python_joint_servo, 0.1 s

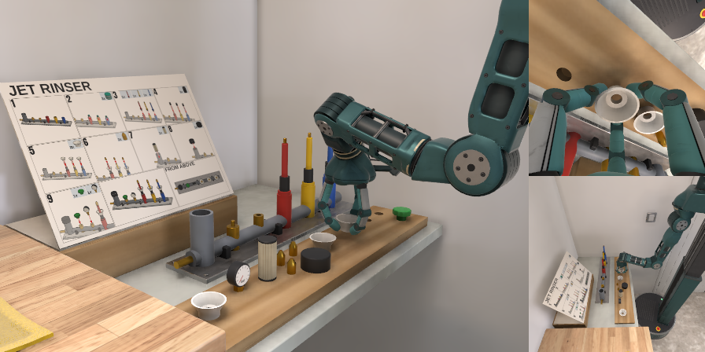R joints -20 5 104 -40 -100 -107, 414 45 32, 0 0 -100, -44 90 0, 27, tips 0 -22 151, 19 11 151, -18 11 150. Torso joints 739. Base. Camera -339 673 382, 84 -48 -25, -50 -87 0
arm.servo_j([-0.343, 0.081, 1.809, -0.705, -1.747, -1.859])
arm.gripper.move(0.027)
arm.move_thumb(0.000, -0.022, 0.151)
arm.move_index(0.019, 0.011, 0.151)
arm.move_middle(-0.018, 0.011, 0.150)
torso.move(0.739)
base.move(0.000, 0.000, 0.000)

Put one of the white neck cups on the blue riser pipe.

arm.servo_j([-0.343, 0.090, 1.853, -0.712, -1.789, -1.896])
arm.gripper.move(0.013)
arm.move_thumb(0.000, -0.017, 0.149)
arm.move_index(0.012, 0.007, 0.148)
arm.move_middle(-0.011, 0.007, 0.147)
